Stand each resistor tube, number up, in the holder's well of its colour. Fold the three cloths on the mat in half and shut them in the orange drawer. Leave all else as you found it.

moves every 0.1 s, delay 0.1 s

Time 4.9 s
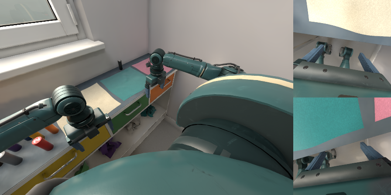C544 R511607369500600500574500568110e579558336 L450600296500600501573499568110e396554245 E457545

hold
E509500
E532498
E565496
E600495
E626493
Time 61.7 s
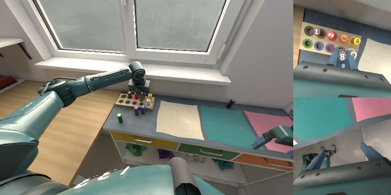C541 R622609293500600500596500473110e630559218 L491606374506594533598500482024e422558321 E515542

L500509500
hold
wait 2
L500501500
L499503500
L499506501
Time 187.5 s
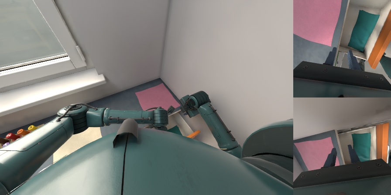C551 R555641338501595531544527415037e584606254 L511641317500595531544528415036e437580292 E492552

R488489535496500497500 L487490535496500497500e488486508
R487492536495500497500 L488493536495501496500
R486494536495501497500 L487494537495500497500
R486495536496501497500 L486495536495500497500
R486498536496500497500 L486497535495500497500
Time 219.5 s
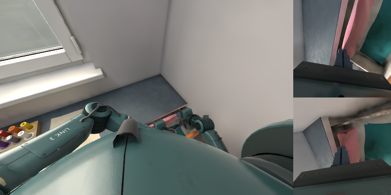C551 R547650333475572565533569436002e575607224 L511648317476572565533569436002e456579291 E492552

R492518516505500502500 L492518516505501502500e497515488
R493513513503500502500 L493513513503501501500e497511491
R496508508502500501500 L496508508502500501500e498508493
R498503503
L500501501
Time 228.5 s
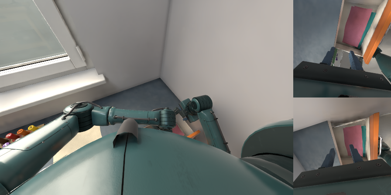C551 R550639327494596528544528415046e571611243 L514638310495596528544527414046e442579293 E492552

R483498510498503500500 L480498515498504501500
R477497515497505500500 L472497521497505500503
R472497517496506500500 L467497524496505500500
R471497518496506500503 L466497525496505500500
R471497518496506501500 L466497525496506501500
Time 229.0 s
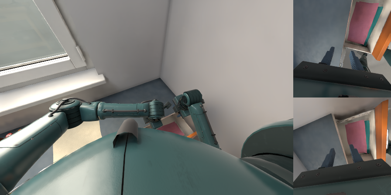C551 R541638332496597524539524411046e563612252 L503637318496597525538525411049e432576295 E492552

R470496518496506501500 L466497526496506501500
R470496518497506501500 L466497526496506500500
R470496518497506500500 L466497526496505500500
R471497517496506500500 L466497525496505501500
R470496517496506500500 L466496526496506501503
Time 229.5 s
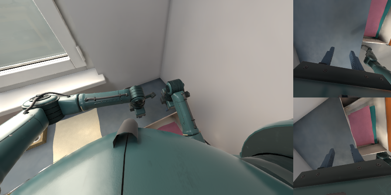C551 R526636342498598518528518406049e550610266 L485635332498598518528518406049e418570294 E492552

R470497518496506501503 L466497526496506500500
R470496518497506501500 L466496526496506500500
R471496517497506501500 L467497525496506501500e490488501
R473496516497505500500 L469497523497505501500e492489501
R480498513498504500500 L477497518498504500500
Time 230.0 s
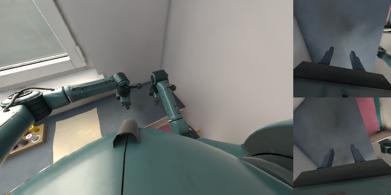C551 R510635351499599511518511402052e537603278 L467633345498599511517511402052e410564294 E492552

R488499508499502500500 L486498511
R495499503 L493499505
hold
hold
hold
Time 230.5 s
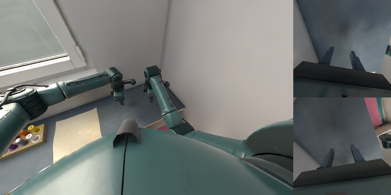C551 R504634355499600509514509401052e532599283 L460633351499600509514510401052e408562294 E492552

hold
B499503503
B498507507
B496513512
B494519517
B492524522
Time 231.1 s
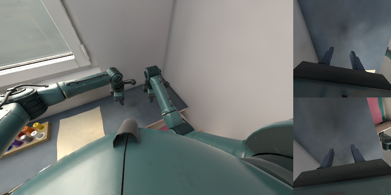C551 R504634355499600509514509401052e533599283 L460633350499600509514510401052e410562295 E492552

B490528527
B489531530
B488533532
B488535534
B487537536
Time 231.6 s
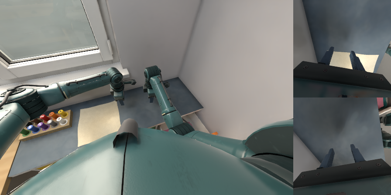C551 R504634355499600509514509401052e535599284 L460633350499600509514510401052e411562296 E492552

B487537536
B487537536
R500500500 B488535534
B488534532
B489531529
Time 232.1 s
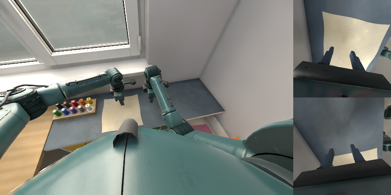C551 R504634355499600509514509401052e535599284 L460633350499600510514510401052e411562296 E492552

B491527526
B493522522
B494518518
B496513513
B497508507
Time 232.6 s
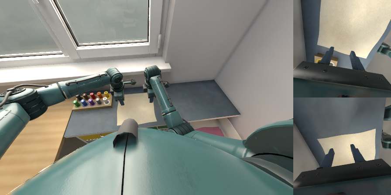C551 R504634355499600509514509401052e533599283 L460633350499600510514510401052e410562295 E492552

hold
hold
hold
hold
hold
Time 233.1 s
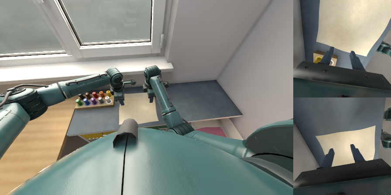C551 R504634355499600509514509401052e532599283 L460633350499600509514510401052e408562294 E492552

R500503500 L500503500
R500507500499500500500 L500507501499500500500
R501513499497501500500 L500514501497501500500
R501518499496501500500 L501519502495501499500
R500521499495501500500 L501523501495501499500
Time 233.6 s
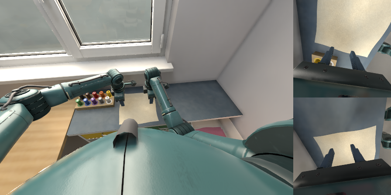C551 R504638355499600507514507401052e532599283 L460637351499600507513507401052e410564294 E492552

R500522499495501500500 L501523502496501499500
R500522499497501499500 L500523501497501500500
R500521499498501499500 L500521501498501500500
R500516500 L500516501499500500500
R500510500 L500510500
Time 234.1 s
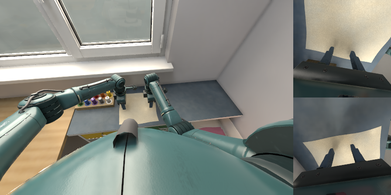C551 R504649354501600500512500401052e532598285 L460648351500600500512500401052e417569295 E492552

L500504500
R501502500
hold
R500500500
hold
R500502500 L500503500
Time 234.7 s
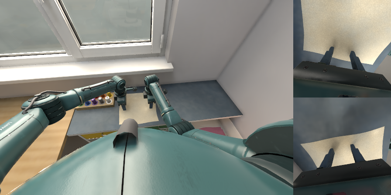C551 R504651354500600500512500401052e532598285 L460650351500600500512500401052e419570294 E492552

R500506500 L500505500
R500507500 L500507500
R500506500 L500506500
R500505500 L501505500
R500506500 L501505499
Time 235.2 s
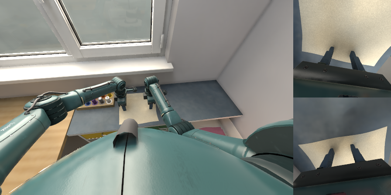C551 R504653354500600500512500401052e532598285 L460652352500600500512500401051e419571295 E492552

hold
R500505500
L500504499
R500504500
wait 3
R500504500500500500492 L501504499499500500493
hold
hold
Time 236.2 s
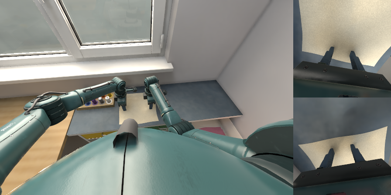C551 R504653355500600501512500401052e532598285 L460652352500600501512501401047e420571295 E492552

L500504499
R501504500499500500495 L500504499499500499495
hold
hold
R500501500500500500500 L500501501500500500500
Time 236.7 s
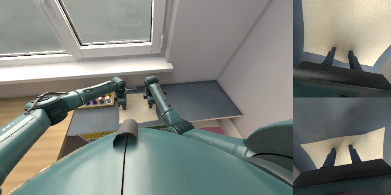C551 R504653355500600500512500401040e532598285 L460652352500600501512501401041e420571295 E492552

hold
L500501500
R500501500500500500503
hold
hold
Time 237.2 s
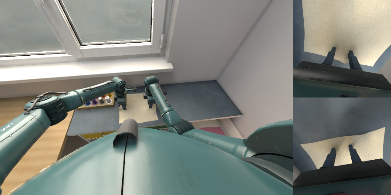C551 R504653355500600500512500401043e532598285 L460652352500600501512501401040e419571294 E492552

R500502500500500500496 L500502500
R500503500 L500503500
R500504500 L500504500
hold
hold
R500504501499500500496 L500504500500500500494
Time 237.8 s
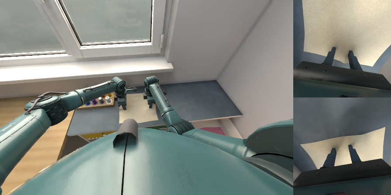C551 R504653355500600501512501401040e532598285 L460652353500600501512501401040e420572295 E492552

hold
hold
hold
R500504500500500500495 L500503500500500500495
hold
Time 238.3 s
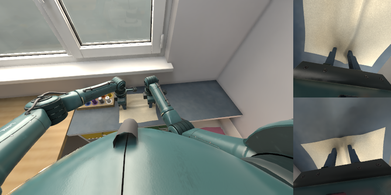C551 R504653355500600500512500401036e532598286 L460652353500600501512501401035e420572295 E492552

R500504499499500500494 L500504500500500500495
hold
R500505499500500500495 L499504500500500500494
hold
R501504499499500500494 L499503500500500500495
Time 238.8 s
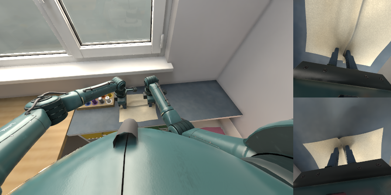C551 R504653355500600501512501401022e532598286 L460652352500600501512501401022e420572295 E492552

hold
R500504500500500500494 L499504501500500500493
hold
R500504499500500500494 L500504500499500500494
R500505499499500500494 L500504500499500500494
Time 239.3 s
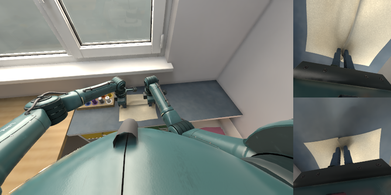C551 R504653355500600501512501401012e532598285 L460652352500600501512501401011e420572295 E492552

hold
R500504501 L499503500500500500500
L499504500
hold
hold
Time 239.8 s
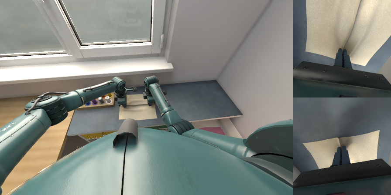C551 R504653355500600500512500401003e532598285 L460652353500600501512501401002e420572295 E492552

hold
R500503502
hold
R500504501
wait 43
R500501501 L499502500
R500498501501500500500 L500499500501500500500
R500491501502500500500 L500493500502500500500
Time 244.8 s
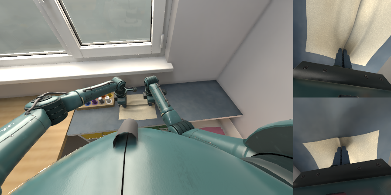C551 R504653354500600500512500401002e532598285 L460652352500600501512501401002e420572294 E492552

R499485500503500500500 L501486499503500500500
R499481499504500501500 L501482498504500501500
R499481498504500501500 L501481498504500501500
R500481498505500500500 L500481498504500501500
R500482498506500500500 L501481498505500500500
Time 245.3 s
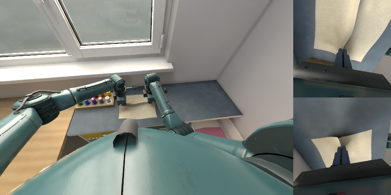C551 R504645354499600506512506401002e532600282 L461644351499600507512507401002e414569294 E492552

R500482497506500500500e508506494 L501482497506500500500
R500481497506500501500e513506497 L500482497506500501500
R501482497506500501500 L500482497506500501500
R501482497506500501500 L501482496506500501500
R501482496506500500500e509504495 L501482496507500501500
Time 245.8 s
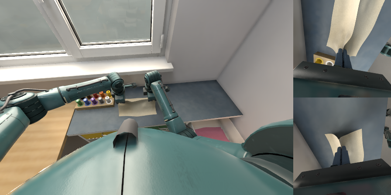C551 R504635353498598518511518402002e535602279 L461634350498598518512518402002e407565292 E492552

R502482495507500500500e515505497 L501482496507500501500
R502482495508500501500e513505495 L501482495507500501500
R501483495507500501500 L501483494508500501500
R501483494507500501500 L501483494508500501500
R501484495507500501500 L501484495507500501500
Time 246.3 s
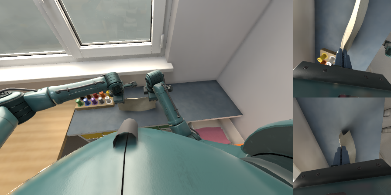C551 R504625350497595530511530405002e540605275 L462625347496595531512532406002e402562290 E492552

R502489496506500500500 L501488497505500500500
R501493498504500500500 L501493498503500500500
R500497499 L500497499
hold
L500500500
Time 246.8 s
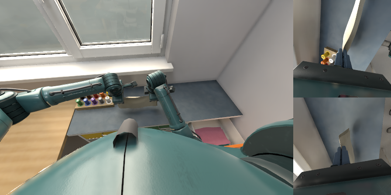C551 R505621349496593538511538408002e542607272 L462620346496593537511538408002e399561289 E492552

hold
hold
hold
hold
hold
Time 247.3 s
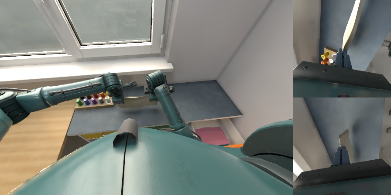C551 R505621349496593537511538408002e542607272 L462620346496593537511538408002e399561289 E492552

hold
Re507500505
Re512499508
hold
R500499500
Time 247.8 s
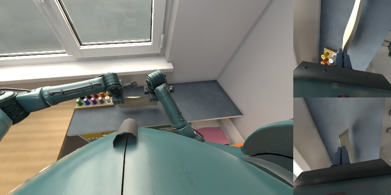C551 R505621349496593537511538408002e544606274 L462620346496593537511537408002e399561289 E492552

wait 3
B500499499
B501496496
B502491492
B504485487
B505480482
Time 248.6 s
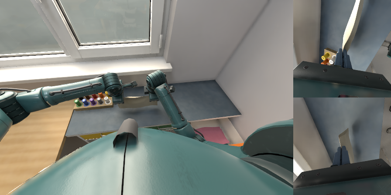C551 R505621349496593537511538408002e545606275 L462620346496593537511538408002e400561289 E492552

B506475477
B507471473
B508467470
B508465468
B508463466
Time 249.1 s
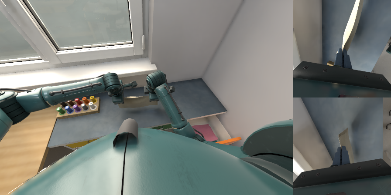C551 R505621349496593537511538408002e545606274 L462620346496593537511537408002e399561289 E492552

B509462465
B509462465
B509463466
B508465468
B507467470
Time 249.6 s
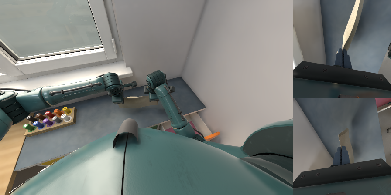C551 R505621348496593537511538408002e544606274 L462620346496593537511537408002e399561289 E492552

B507470473
B506474477
B505479481
B504485485
L499499499501500500500 B503490490
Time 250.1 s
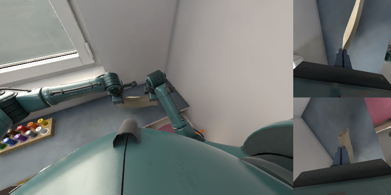C551 R505621348496593537511538408002e544606274 L462620346496593537511537408002e399561289 E492552

L499500500
hold
hold
hold
L501500500
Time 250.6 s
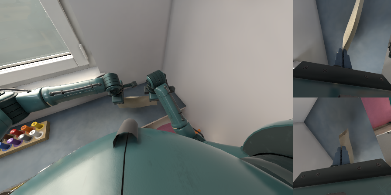C551 R505621349496593537511538408002e545606274 L462620346496592538511538408002e399561289 E492552

hold
R500500500
hold
hold
hold
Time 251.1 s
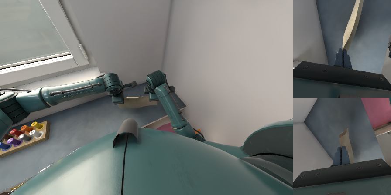C551 R505621349496593537511538408002e545606274 L462620346496592538511538408002e399561289 E492552

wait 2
R503500499500499500500 L503500498500499500500
R506500498501498500500 L507500496501498500500
R513499497501497500500 L514499492501497500500
R518499495502496499500 L520499488502496499500
R521499494502495499500 L524498486502495499500
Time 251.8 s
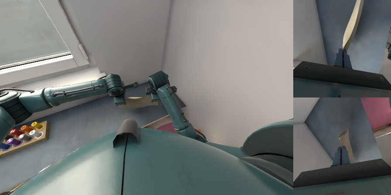C551 R508620348495592538513539409002e547607273 L465620344495592539514539409002e401562290 E492552

R522499494502495499500 L524499485502495499500
R522499494502495499500 L524499486502495500500
R522499495502495499500 L524499485502495500500
R522499494502494499500 L525498486502495499500
R522499494502494499500e524501491 L525499485502495499500
